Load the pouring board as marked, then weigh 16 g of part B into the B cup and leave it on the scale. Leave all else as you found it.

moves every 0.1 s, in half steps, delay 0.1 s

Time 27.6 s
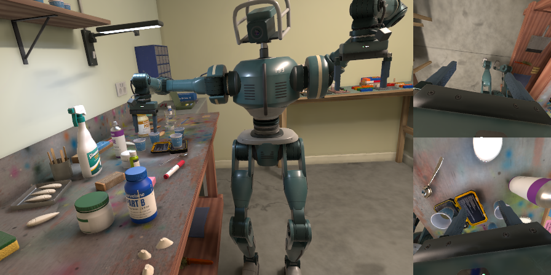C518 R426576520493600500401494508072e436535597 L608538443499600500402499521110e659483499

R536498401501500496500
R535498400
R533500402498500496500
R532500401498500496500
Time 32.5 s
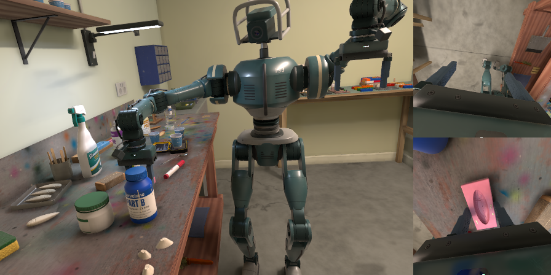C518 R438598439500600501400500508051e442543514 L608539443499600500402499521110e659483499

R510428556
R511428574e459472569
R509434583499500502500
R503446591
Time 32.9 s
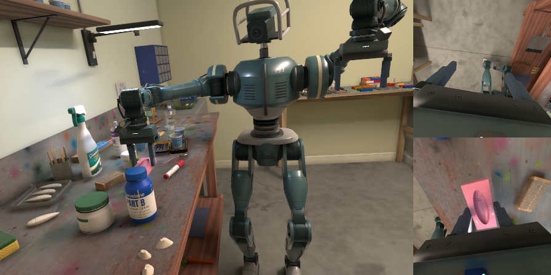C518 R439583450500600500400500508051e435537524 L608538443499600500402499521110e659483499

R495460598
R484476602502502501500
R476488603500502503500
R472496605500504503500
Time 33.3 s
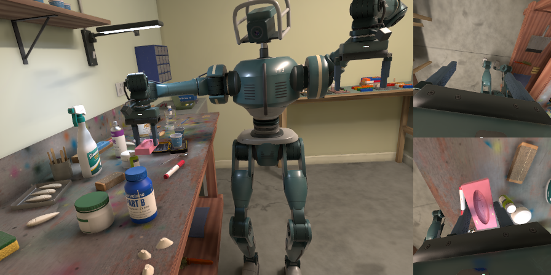C518 R438574470499600499400499509051e429535543 L608538443499600500402499521110e659483499

R472500605500504503500
R470502603
R469502605500502503500
R470502603502504504500
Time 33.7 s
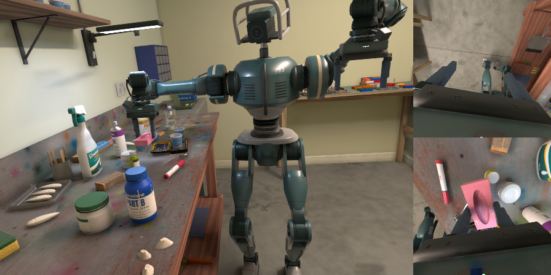C518 R432574493497600499401497511051e427535567 L608538443499600500402499521110e659483499

R470502603502504504500e524502602
R469502602500502503500e533508601
R470502601500502503500e540508595
R469502602500502503500e547504590
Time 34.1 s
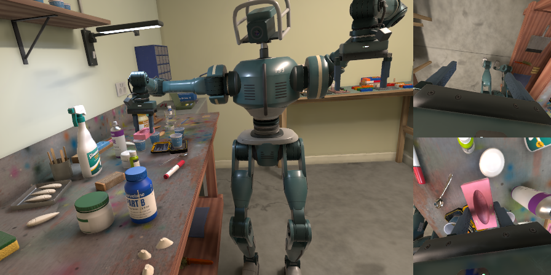C518 R425574516494600499401494513051e433536590 L608539443499600500402499521110e659483499

R467504601500502503500e551504585
R459504598502504501500
R453506593e552486563
R444508591
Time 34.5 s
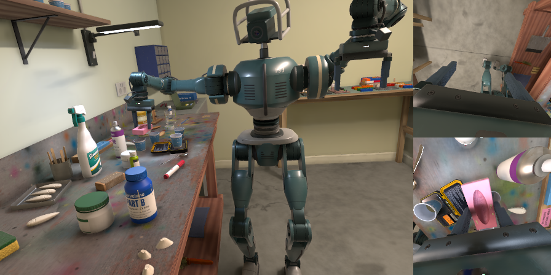C518 R418575538492600499401492515051e444537608 L608538443499600500402499521110e659483499

R440508587500502500500
R432510581
R427512575501500498500
R422514568501500496500
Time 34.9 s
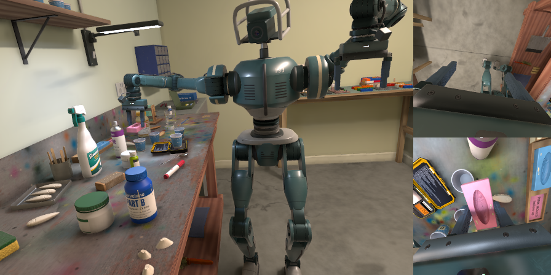C518 R405577557493600499402493517051e453535617 L608538443499600500402499521110e659483499

R418516560501500496500e481502482
R416516556501500496500e474506475
R413516556501500496500
R413516556502500494500
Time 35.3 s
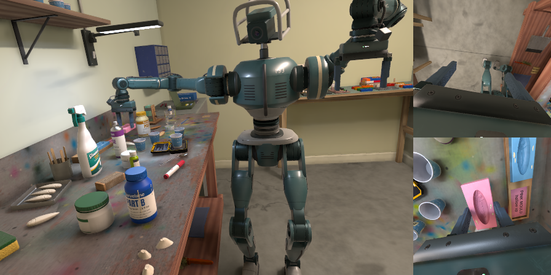C518 R387581571496600499401497516051e450535615 L608539443499600500402499521110e659483499

R414520555501500496500
R421528550500500497500
R427532545
R445534531
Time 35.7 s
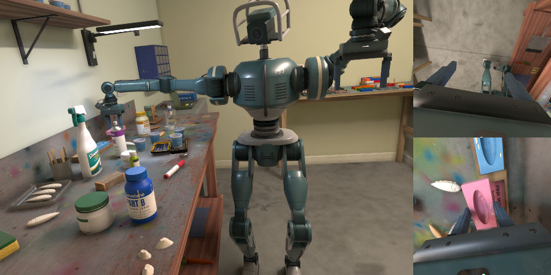C518 R369586584500600499401501517051e441535604 L608538443499600500402499521110e659484499

R471532515502500501500
R486518505
R494506501
R498500499
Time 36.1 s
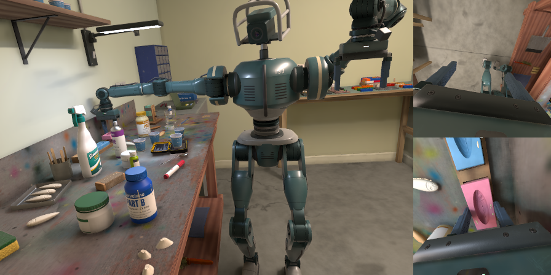C518 R361592589500600500401500517051e436537595 L608538443499600500402499521110e659484499

hold
hold
hold
R501502498498502509500
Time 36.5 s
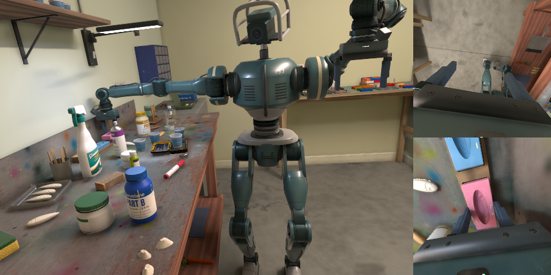C518 R361592589500600500401500517051e435537595 L608538443499600500402499521110e659484499

R505506496496502515500
R506508499495502514500
R501510498495500509500
R500510497498500506500
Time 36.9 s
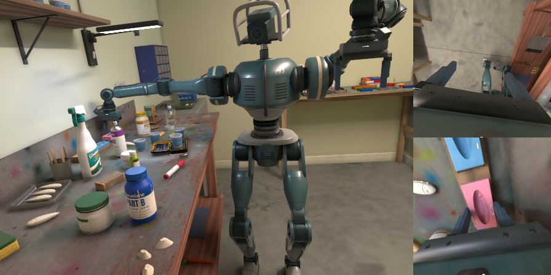C518 R361594589491600497402492518051e440537602 L608538443499600500402499521110e659484499

R501506498
R504502505
R507502508500500497500
R504506505502500491500
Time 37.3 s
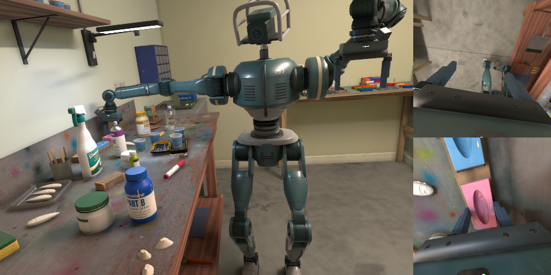C518 R362595589490599497402490518051e441538604 L608538443499600500402499521110e659484499

R499510502504500488500
R498512499505500486500
R498510499504500488500
R498506499
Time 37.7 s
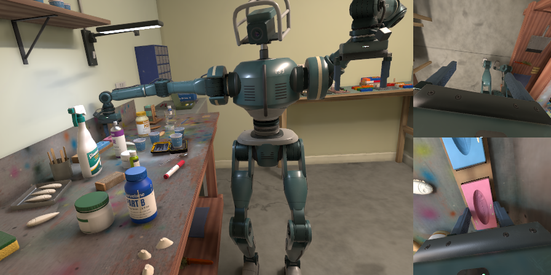C518 R362597589498600499402499518051e438538599 L608538443499600500402499521110e659484499

hold
hold
R500500500
hold
hold
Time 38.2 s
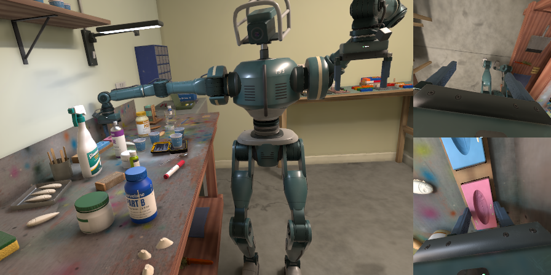C518 R362597589500600500402500518051e436538597 L608539443499600500402499521110e659484499

hold
R500502500500500500515
hold
hold
hold
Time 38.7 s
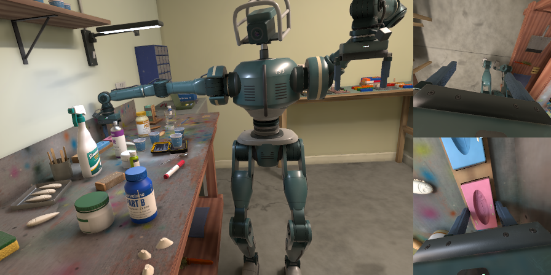C518 R362597589500600500402500518064e436538597 L608538443499600500402499521110e659484499

hold
hold
R502482497500498500500
R513466490498496499509
R540464475494488498500
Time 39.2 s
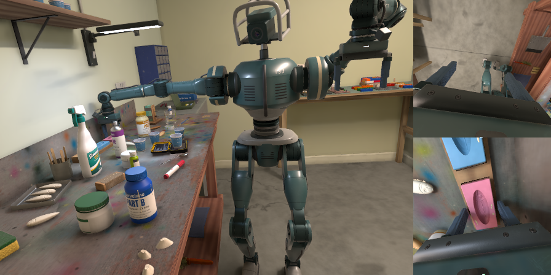C518 R362596589500600500401500517066e437538597 L608538443499600500402499521110e659484499

R564468461490480497500
R579474450488476496500
R587480444486474495500
R588482442486472495500
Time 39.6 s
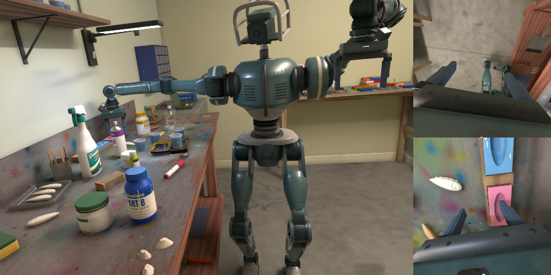C518 R374589581502600494400502504075e444536608 L608538443499600500402499521110e659484499

R591482442485472493500
R591482442485472493500
R591482442485472493500
R591482442485472493500e526516522
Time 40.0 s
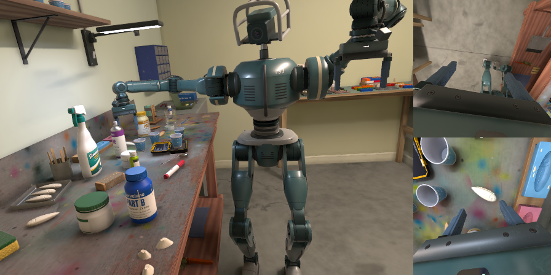C518 R391586570507599486401505486075e452538617 L608538443499600500402499521110e659484499

R591482442485472493500e519522515
R590482443486472495500
R591482442486472495500
R592482440485472493500
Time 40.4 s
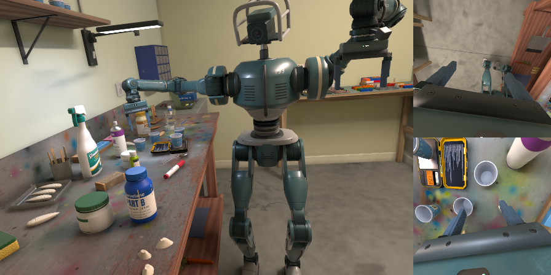C518 R413581556515596477407506463075e457541621 L608538443499600500402499521110e659483499

R591482442485472493500
R590482443485472493500e496518495
R590480443485472493500e490520490
R587482444486472495500e486514489
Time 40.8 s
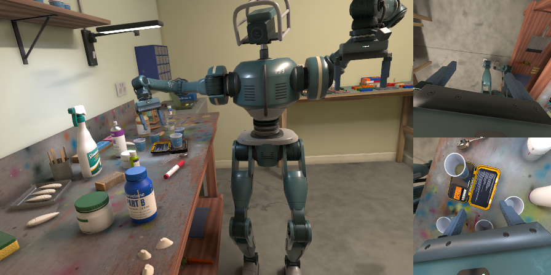C518 R433577544524593472418504443075e458543622 L608538443499600500402499521110e659483499

R582482447486474495500e483510486
R565486459489480494500e484506488
R544490473492486497500e487504487
R524494486
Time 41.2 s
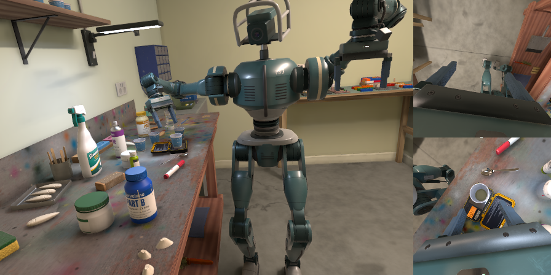C518 R450573533533589469430501429075e455546619 L608539443499600500402499521110e659484499

hold
hold
hold
hold
